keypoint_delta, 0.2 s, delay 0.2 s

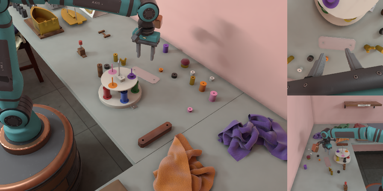R 27 696 994, 0 100 -1, -94 0 33, 52. Base. Camera 817, 2 69 73, 100 -3 0

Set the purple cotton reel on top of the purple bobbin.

R561517617502500547500500460
